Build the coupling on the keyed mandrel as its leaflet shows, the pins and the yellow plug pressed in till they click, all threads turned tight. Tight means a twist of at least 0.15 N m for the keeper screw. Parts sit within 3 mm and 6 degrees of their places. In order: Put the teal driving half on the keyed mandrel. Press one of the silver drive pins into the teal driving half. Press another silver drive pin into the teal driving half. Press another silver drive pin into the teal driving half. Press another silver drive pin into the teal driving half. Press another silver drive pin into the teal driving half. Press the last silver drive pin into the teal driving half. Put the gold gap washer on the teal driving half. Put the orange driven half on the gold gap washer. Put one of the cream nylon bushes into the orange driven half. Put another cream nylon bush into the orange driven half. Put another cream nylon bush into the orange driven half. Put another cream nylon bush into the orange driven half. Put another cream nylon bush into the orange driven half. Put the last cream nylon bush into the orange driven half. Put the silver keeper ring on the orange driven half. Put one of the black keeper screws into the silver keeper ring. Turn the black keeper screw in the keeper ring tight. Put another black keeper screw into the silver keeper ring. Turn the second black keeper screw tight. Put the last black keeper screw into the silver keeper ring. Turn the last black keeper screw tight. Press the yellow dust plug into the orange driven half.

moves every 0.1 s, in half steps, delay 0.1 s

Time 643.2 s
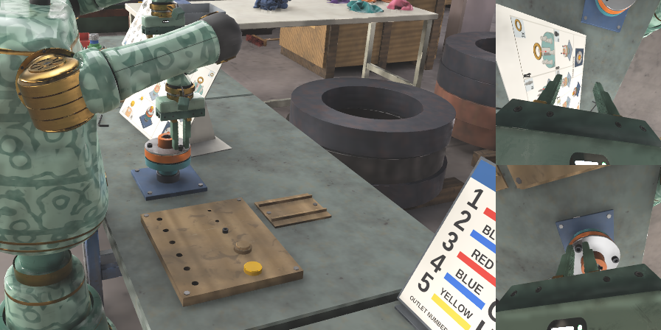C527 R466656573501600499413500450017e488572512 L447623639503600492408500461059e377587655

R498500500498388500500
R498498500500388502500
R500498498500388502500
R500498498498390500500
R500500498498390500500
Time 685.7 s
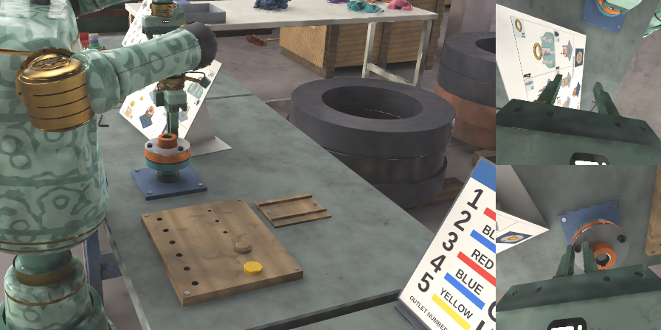C527 R459656592501600499546499411017e476580526 L447623639503600492408500461059e377587655

hold
hold
R500498498500500500483
hold
hold
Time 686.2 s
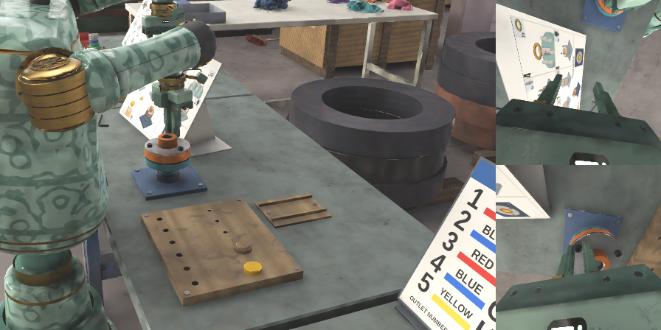C527 R459656592501600500570499429015e476579526 L447623639503600492408500461059e377587655

hold
R500500498500508500500
R500500498500548500500e504510498
R500500498500588500500
R500500500500608500500
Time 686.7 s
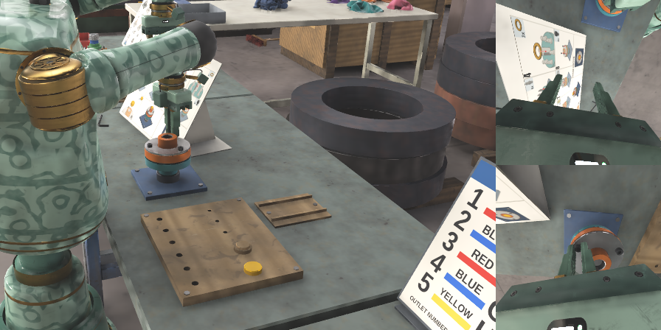C527 R458656592501600500559499419012e477580526 L447623639504600492408500461059e377587655

R500500500500612500500
R500500500502612500500
R500500500502610498500
R500500500500610498500
R500500500500612500500
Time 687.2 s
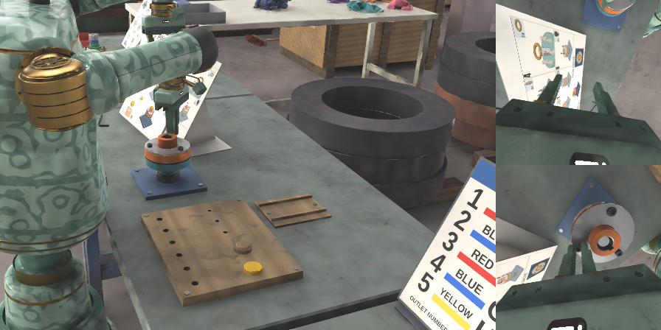C527 R458656592501600499452500412012e477582525 L447623639503600492408500461059e377587655

R500500500502612500500e506514497
R500500500502612500500
R500500500500612500500
R500500500500610498500
R500500500500610498500
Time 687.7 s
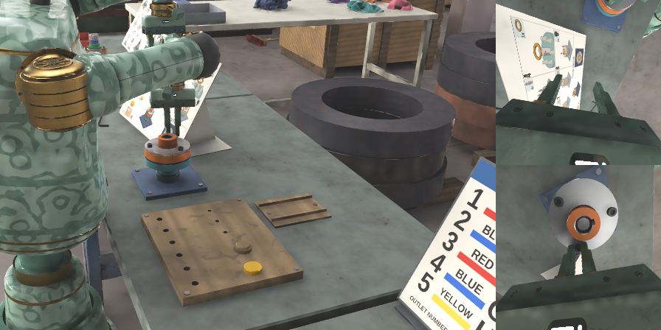C527 R458656592500600499401500487012e478585525 L447623639503600492408500461059e377587655

R500500500502612500500e506518495
R500500500502612500500
R500500500500612500500
R500500500500612500500
R500500500500612498500
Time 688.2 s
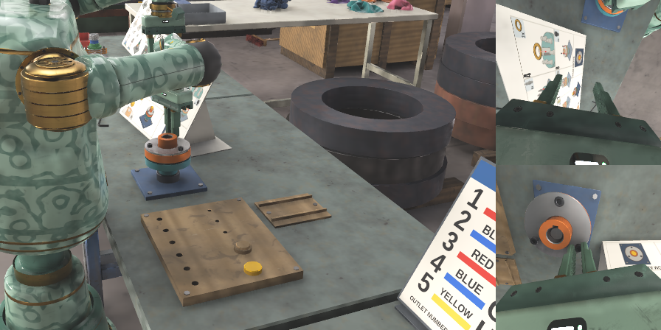C527 R458656592500600500439500579012e479589524 L447623639504600492408500461059e377587655

R500500500500610498500
R500500500500610500500e502524496
R500498500500612500500
R500498500502612500500
R500498500502610500500
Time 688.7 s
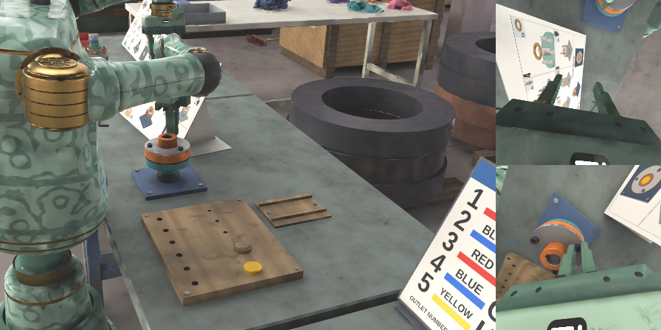C527 R458656592501600499538501593012e479594524 L447623639503600492408500461059e377587655

R500498500500602500510
R500498500500566500505
hold
hold
hold
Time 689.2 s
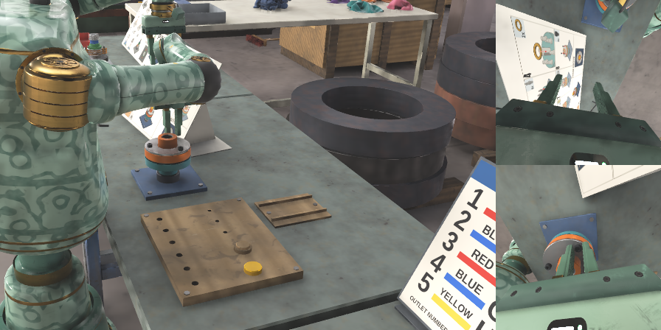C527 R459656592501600500589500546017e479597523 L447623639504600492408500461059e377587655

hold
R500500498500454500500
R500500498500408500500
R500500500500390500500
R498498500500388500500
R498500498500388500500
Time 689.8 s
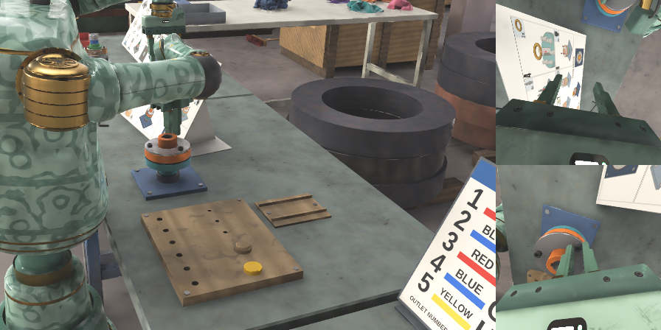C527 R459657592501600500552500585017e479594523 L447623639503600492408500461059e377587655

R500500498498388500500e498488502
R500498500498388500500
R500498500500388500500
R498500500500390502500
R498500498500390502500
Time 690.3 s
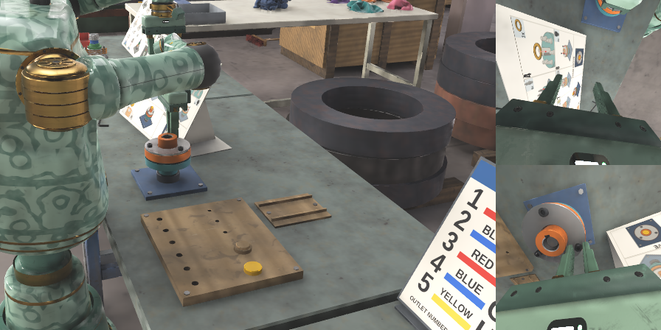C527 R459657592501600499452501588017e479589524 L447623639503600492408500461059e377587655

R500498498500388500500
R500498498500388500500
R500498500500390500500
R500500500500390502500
R500500498500388500500
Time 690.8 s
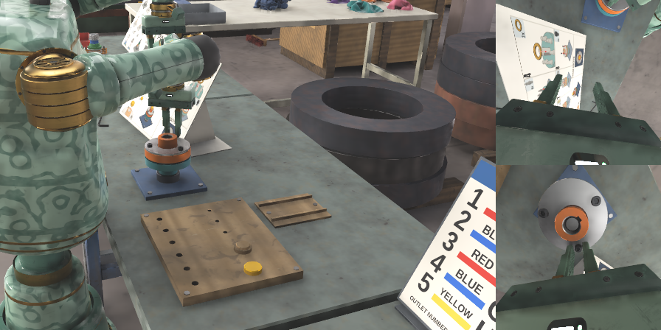C527 R458656592501600500400501504017e478585525 L447623639503600492408500461059e377587655

R500498498500388500500
R500498500498388500500e496496502
R500500500498388500500
R498500500500388502500
R500498500500390502500
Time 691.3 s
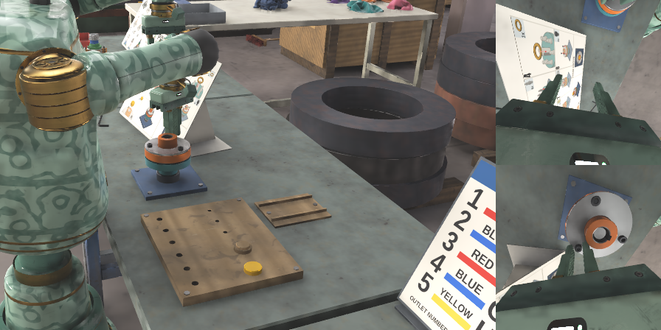C527 R459657592501600499447500415017e477583525 L447623639503600492408500461059e377587655

R500498498500390500500
R498500498500388500500
R498500498498388500500
R500500500498396500500
R500498500500436500500
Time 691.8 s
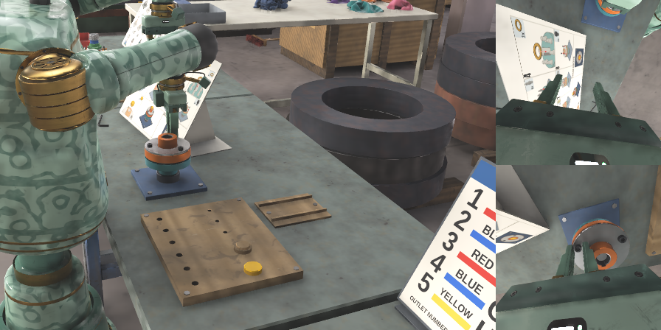C527 R458657592501600500546499411017e477580526 L447623639503600492408500461059e377587655

R500498498500476500500
hold
R500500500500500500483
hold
hold
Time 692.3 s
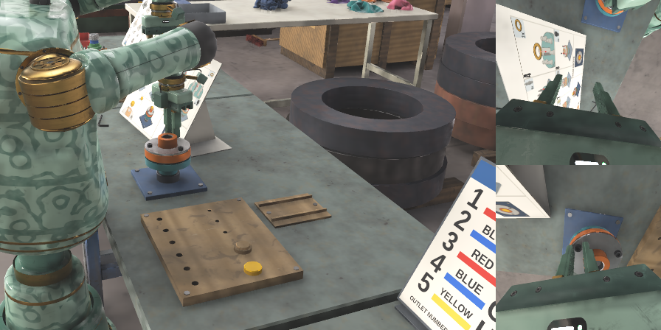C527 R458656592501600500570499429012e476580526 L447623639503600492408500461059e377587655

hold
R500500498500508500500
R500500498500548500500
R500500498500588500500e504514500
R500500500500608500500
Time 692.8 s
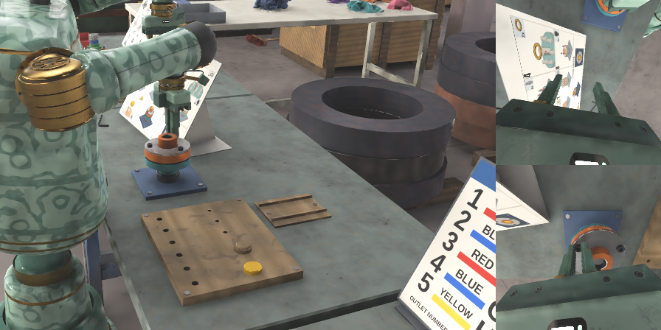C527 R458656592501600499551499414012e476580526 L447623639504600492408500461059e377587655

R500500500502612500500
R500500500502612500500
R500500500500610500500
R500500498500610500500
R500500498500612498500
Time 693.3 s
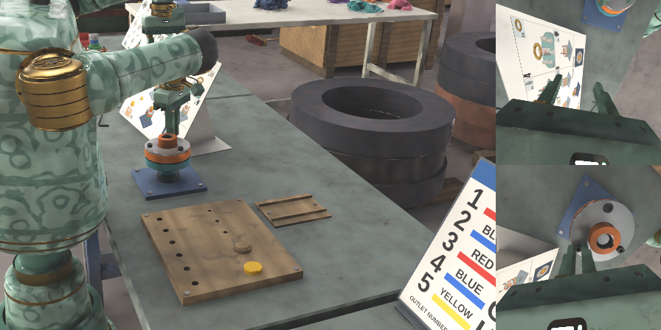C527 R458657592500600499452500412012e477583525 L447623639504600492408500461059e377587655

R500500500500612498500
R500500500502610498500
R500498500502612500500e506518497
R500498500500612500500
R500498500500612500500
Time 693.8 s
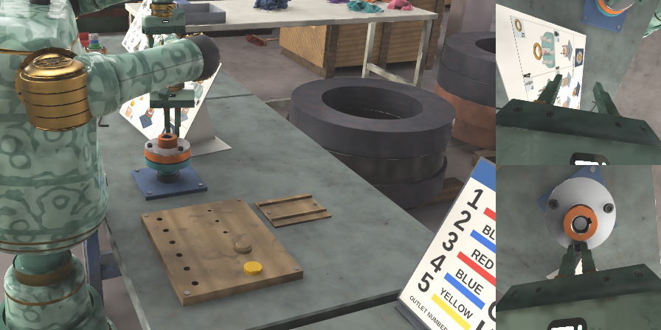C527 R458657592500600499400500508012e478586525 L447623639503600492408500461059e377587655

R500498500502612498500
R500498500502610498500
R500498500500610500500
R500500500500612500500
R500500500500612500500
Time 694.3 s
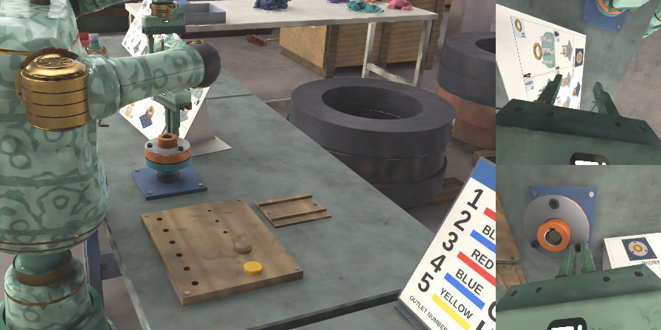C527 R459657592500600499447501585011e479589524 L447623639504600492408500461059e377587655

R500500500500612500500e502522496
R500500500500612498500
R500500500500610498500
R500500500502610500500
R500500500502612500500
